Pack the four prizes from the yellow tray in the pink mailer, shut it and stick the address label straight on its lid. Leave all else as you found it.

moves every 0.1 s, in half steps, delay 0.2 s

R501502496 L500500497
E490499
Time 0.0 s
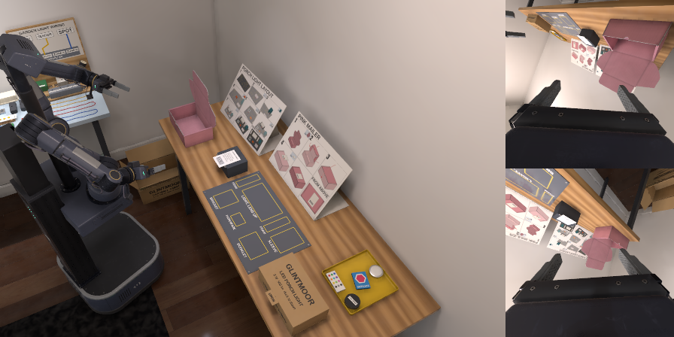C547 R393814545550546573414538534110e305739518 L344797650592527472517537591110e246733620

E465498
E431496
E400494
E383493
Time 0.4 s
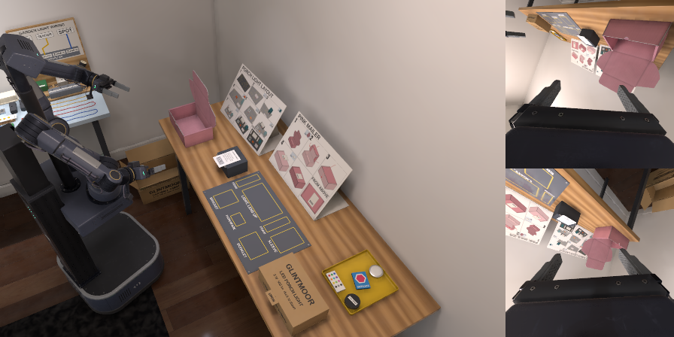C547 R393814545550546573414538534110e305739518 L344797650592527472517537591110e246733620

E386493
E406495
E441497
hold
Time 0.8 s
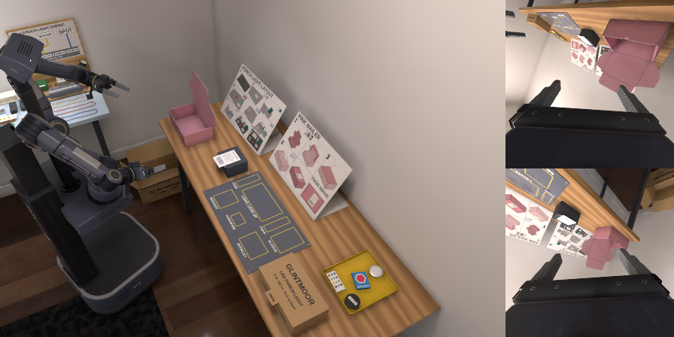C547 R393814545550546573414538534110e305739518 L344797650592527472517537591110e246733620

hold
hold
hold
hold
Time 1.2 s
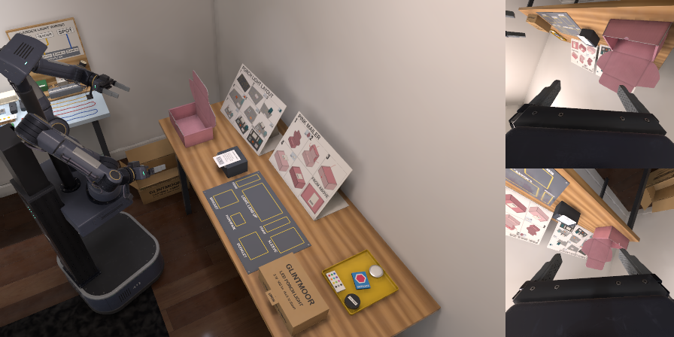C547 R393814545550546573414538534110e305739518 L344797650592527472517537591110e246733620

hold
R500500496 L500498496
R500494496e494494504 L500492496e506492506
R500480496e494480502 L502478496e506478508
R500464498e494466502 L502462496e506464508
R500454498e490460507 L500452496e504456504
R500448496e487460511 L500446498e502456500
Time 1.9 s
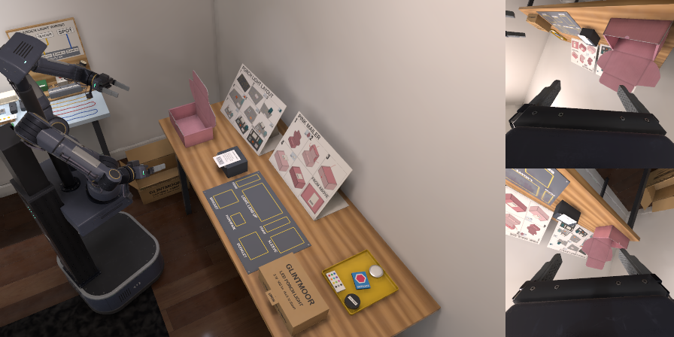C547 R393810545550546573414538534110e304735518 L344794650592527472517537591110e245729620

R500452496e490462507 L500450498e504456504
R500458496e496460502 L500456496e506456506
R500460496e496460502 L500458494e508458508
R500458496e494460504 L500456496e508456506
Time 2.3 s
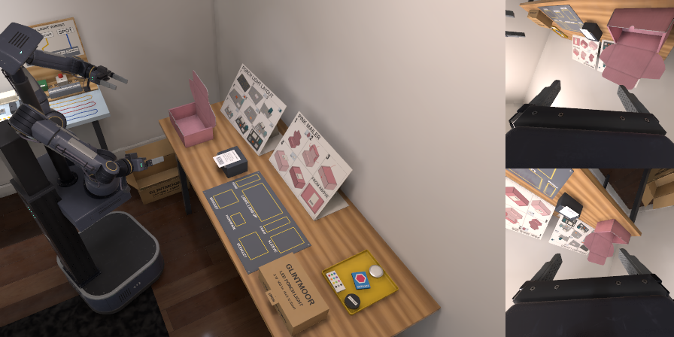C547 R393799545550546573414538534110e303726519 L344782650592527472516537591110e245720619

R500460496e496460502 L500458496e508456508
R502458496e496458502 L500456498e508456508
R502460496e498458502 L502458496e508456510
R500468496e504456498 L502468496e513456513
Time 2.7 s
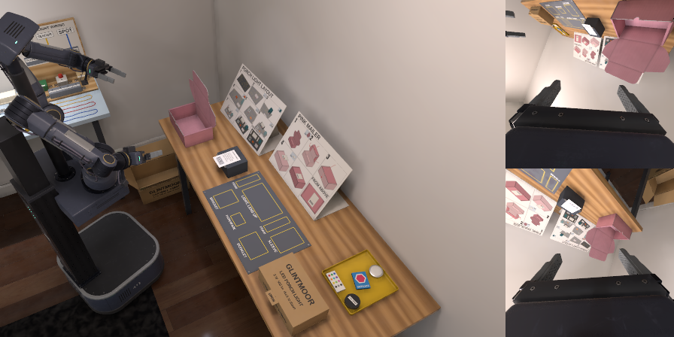C547 R393791545550546573414538534110e303717519 L344774650592527472517537591110e245711619

R500484496e506466494 L500482496e515468515
hold
hold
hold
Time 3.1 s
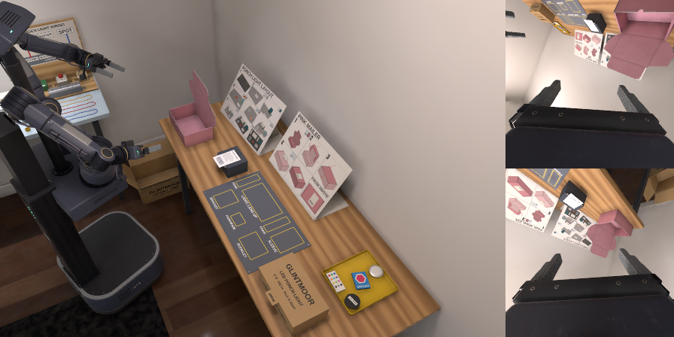C547 R393785545550546573414538534110e305710517 L344768650592527472517537591110e246705620

hold
R502502496498498500460 L502500496508502498500
R512508497488490499460 L502500496543512488500
R522514497478480499460 L500500496581524476500
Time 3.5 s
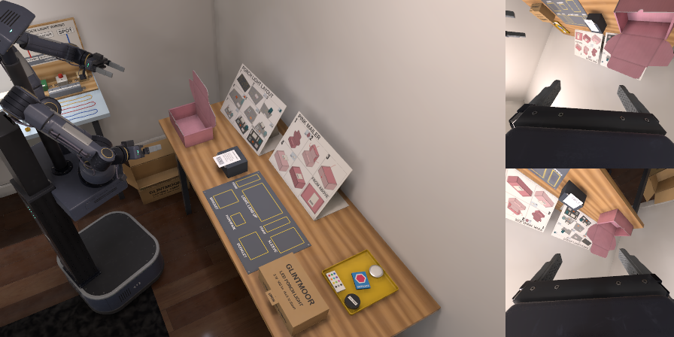C547 R393785545550546573414538534110e305710517 L344768650592527472517536592110e246705620

R530516496472474497500 L500498496603530471500
R532518498470474496461 L502498496605530469500
R532520502470476494500 L500498496607532469500
R532520504472476491500 L500500496605530471500
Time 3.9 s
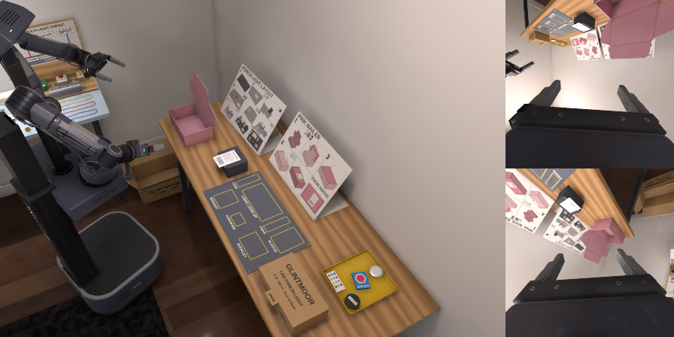C547 R399788546538560570411544510079e315707514 L344768650592527473536467587110e246705620

R532522504472476491500 L500500496607530469500
R532524502472476491500 L500500496605532469500
R532526504473474489500 L500500496603530471500
R532526506473472487500 L500500496605530471500
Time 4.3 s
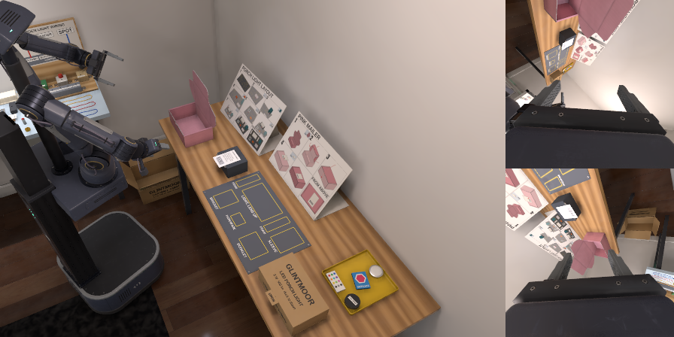C547 R406793547530572562414549484069e325705512 L344768650592527472535411529110e246705620

R532526506475472487500 L502498496605530469500
R534526506475472487500 L500498498607532469500
R536526506477472487500 L500500496605530471500
R536526508479472487500 L500500496601530473460
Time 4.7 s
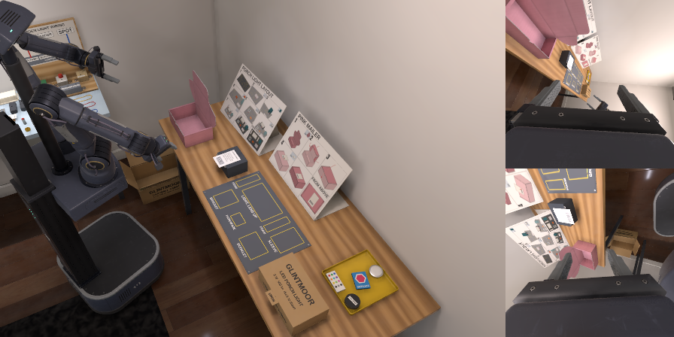C547 R413798549524581553425550458069e337703511 L344768650592527472511413453110e246705620

R536524508479470487500 L498506500570522494460
R538526508479470487500 L496512508541512518460
R540526508481468487500 L497512512527506529500
R540528508481468489500 L495512514523506529460
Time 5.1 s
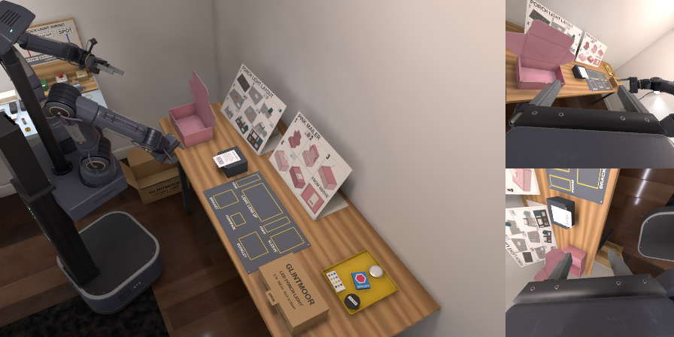C547 R421804552521587545441548435069e349703512 L343770651589536473495449414096e244705619

R540528508481468489500 L493514516523506529460
R540528508483466489500 L493514516523508529460
R540526506485466489500 L493512516525508529473
R540526506485466489500 L493512518525510527500
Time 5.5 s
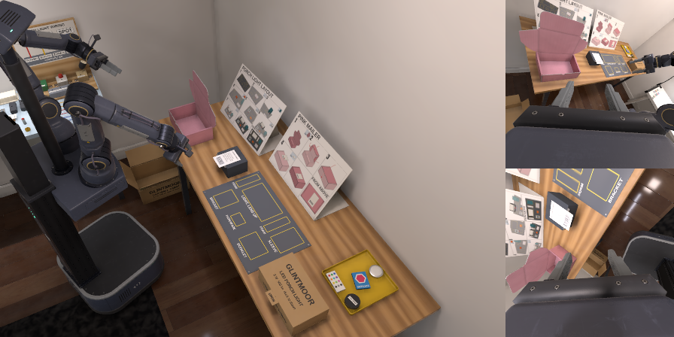C547 R428809554519590539460543419069e362704514 L342772655579556477500462407045e244705619

R540526508485466487500 L491510522525510527500
R543528510485466487500 L489510527525512527500
R542526508487466489500 L489506529525514525500
R542526508487464489500 L488506531525516525500
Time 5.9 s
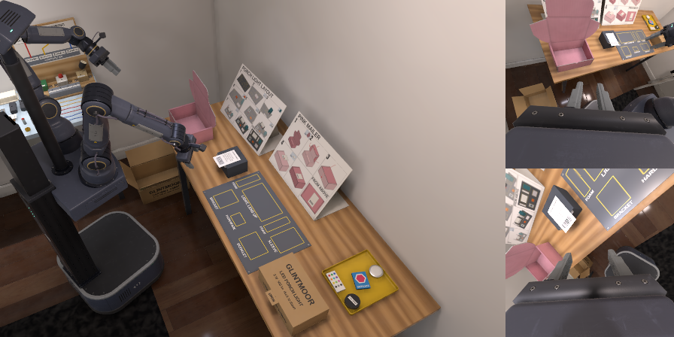C547 R437814557517593533486536408069e374707517 L341775660565574484499480402026e246705621

R544526508489464489500 L486504535523518525500
R542526508489466489500 L484502539523520523500
R542526508489466489500 L482500545521524519500
R543526510489464489500 L478500549519526515500
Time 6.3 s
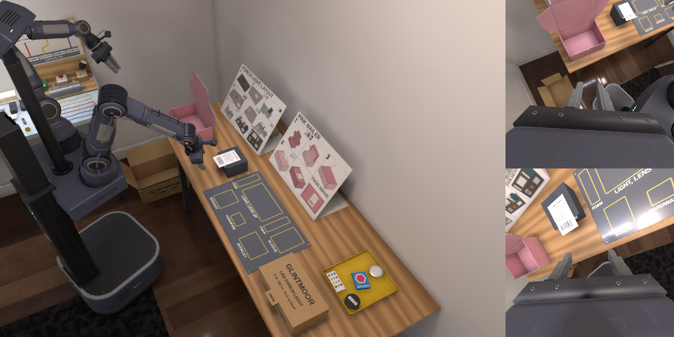C547 R447820559517594529517526405069e384711521 L337776669547588492486498401026e250705625

R545528510490462491500 L477498555515530513500
R545528510492462490500 L475496557510534509500
R545526510493464490500 L475496555504536502500
R542526508492464490500 L475496551498536496500
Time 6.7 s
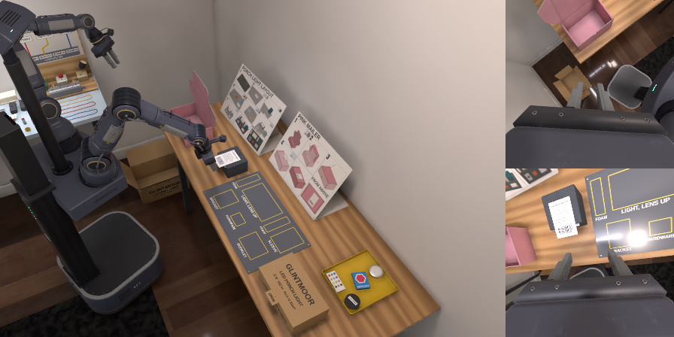C547 R457826562516595526544517412069e394717523 L333775681537593492464506407026e256705630

R545526510492462492500 L474494547492536492500
R545528510494462492500 L476496541486534491500
R543528510496462492500 L478496533481530489500
R540528508496462492500 L481496527481526487500
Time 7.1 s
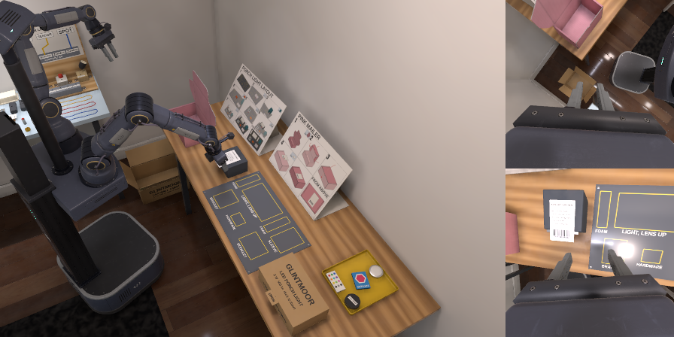C547 R465831564515596525565510424069e402725525 L328774691537591480444504417026e262708639

R543528510496462494500 L487498515488516491500
R543528510496462494500 L496500502496506496500
R542526508498462494500 Le514504509
R542528508498462494500
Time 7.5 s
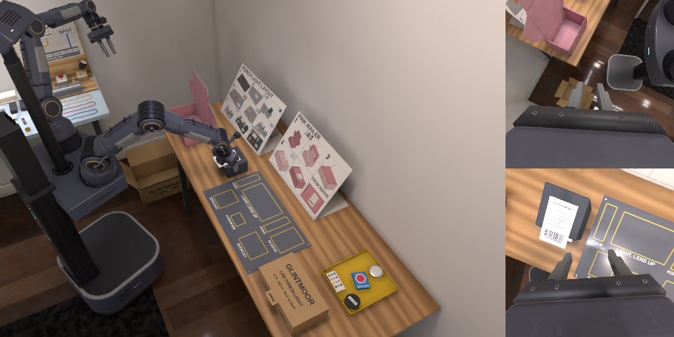C547 R474836567512596526584504445069e410734526 L324774696539585464432500426026e265712647

R543528510498462496500
R539526510500464498500
R524516503500478498500
R508506500500492498500
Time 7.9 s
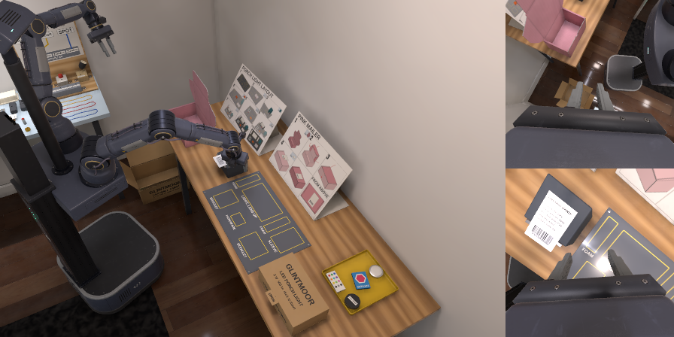C547 R483842570507596527596501471069e418746527 L325774696539585464432500427026e266711646

hold
R498500498
hold
hold
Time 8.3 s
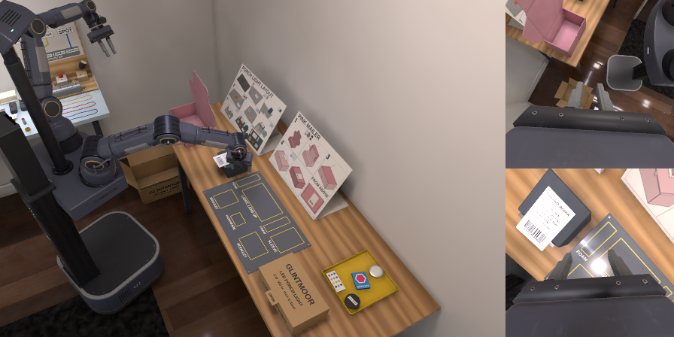C547 R485843570506596527598500478069e419747527 L325774696539585464432500427026e266711646

R500500496 L500498494
R500502494 L502498492
hold
hold
R500500498
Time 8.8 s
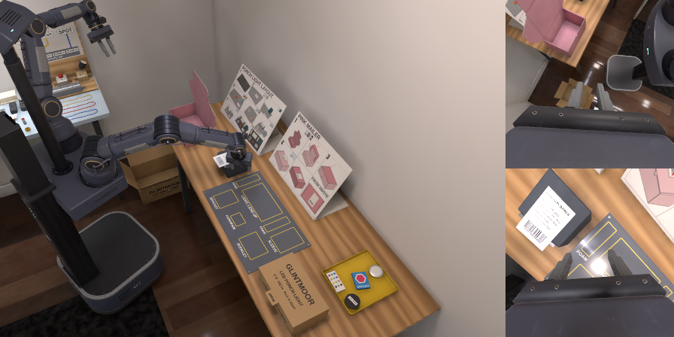C547 R485844570506596527597500478069e419747527 L325774695539585464432500427026e266711646

hold
B500499500
B501494499
B501487497
B502479495
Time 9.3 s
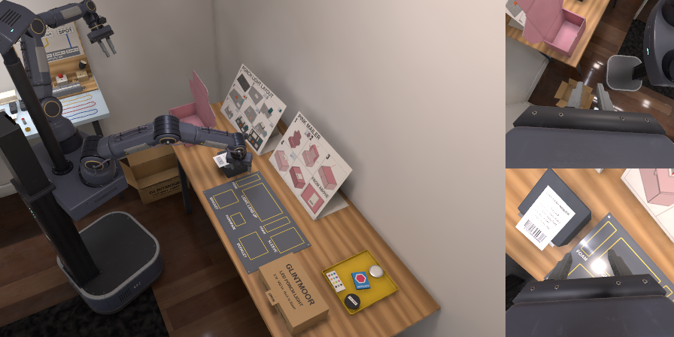C547 R486843569507596527597500477069e419747526 L326774695539585464432500427026e266711645

B502472494
B503465492
B504458491
B504453489
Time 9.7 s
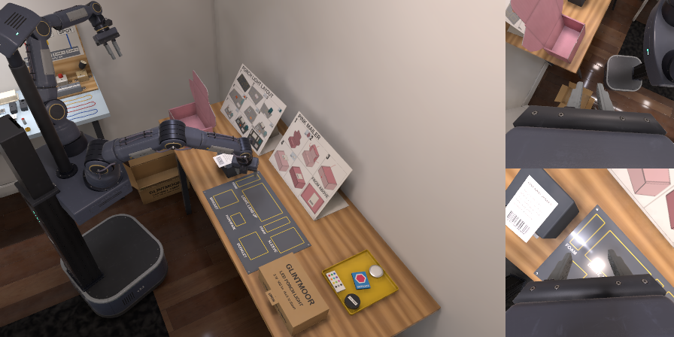C547 R496844557507596527597500475069e428747517 L339774686538585463431500428026e277711639

B504446488
B504442487
B505436486
B506433486
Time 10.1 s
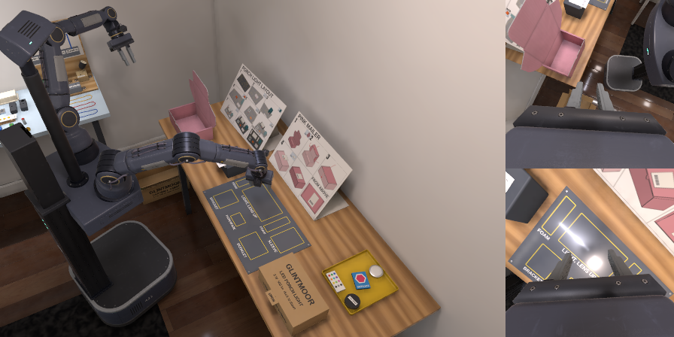C547 R511843538508596527596500472069e443747499 L358774672537585462428500430026e297711626

B506429485
B505427484
B505428484
B506427483
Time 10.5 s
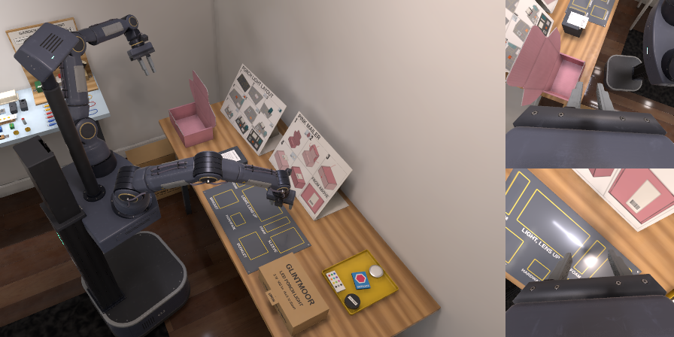C547 R534843510509596526595500468069e462746473 L387774650535585461425501434026e322711606

B506428483
B506427484
B505430485
B505433485
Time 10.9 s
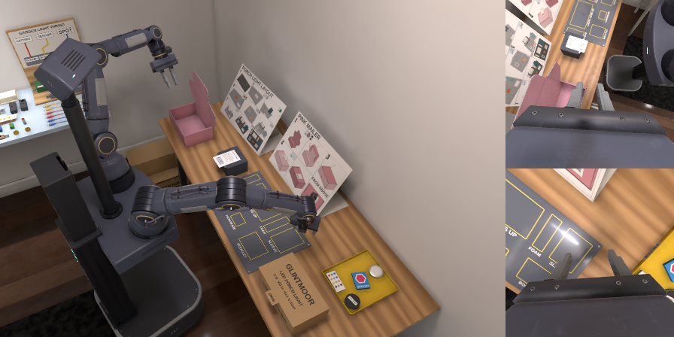C547 R558844474510596526593500463069e483746446 L419774623533585459422500438026e349711585

B505435485
B505439486
B505443487
B504448488
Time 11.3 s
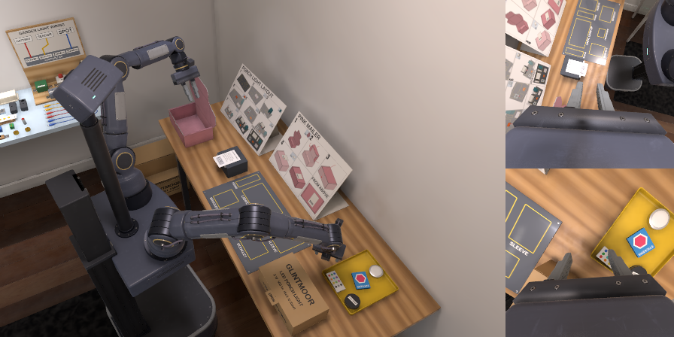C547 R573844450511596525592500460069e499746420 L440774603532585458420500441026e371711566

B503455490
B503461492
B503468493
B503473494
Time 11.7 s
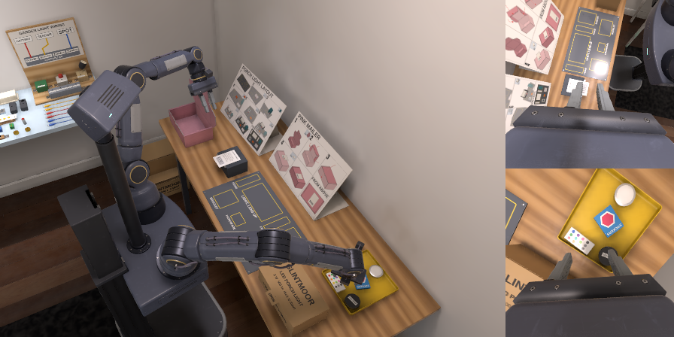C547 R585844429512596525590500457069e510746401 L457774586530585457418500443026e387711551

B502481496
B501489498
hold
hold
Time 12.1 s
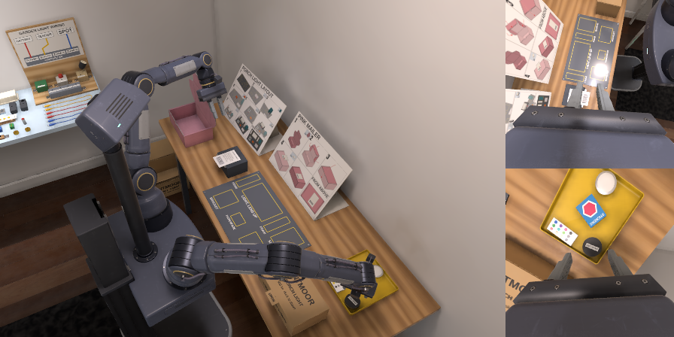C547 R591844419512596525590500456069e515746393 L464774579530585456417500444026e394711544

hold
hold
R502536508500500500495
R506568515
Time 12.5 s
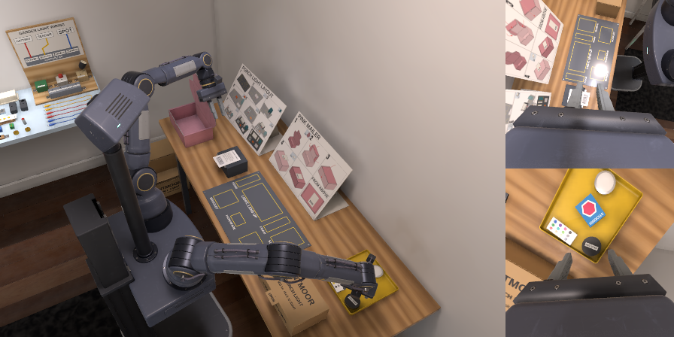C547 R590844420512596525590500456069e515746393 L464774579530585456417500444026e394711544

R508586521500498500500
R509578516
R503548510
R499518502
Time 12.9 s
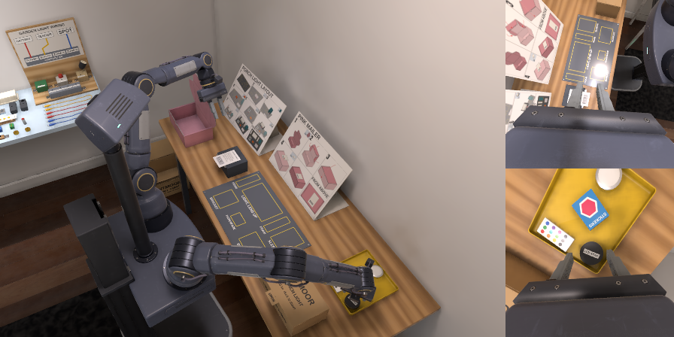C547 R593861424512596525590501457064e521757396 L464774579530585456417500444026e394711544

R498512499
R498522499
R498530499
R498530499
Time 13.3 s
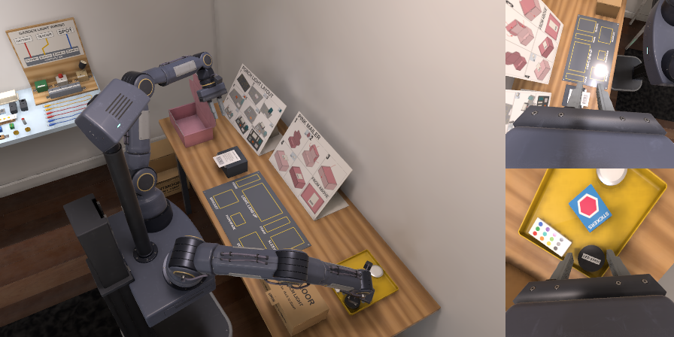C547 R593864424512596525590500456064e522760396 L464774579530585456417500444026e394711544

R496518499
hold
hold
R498500501500500500460
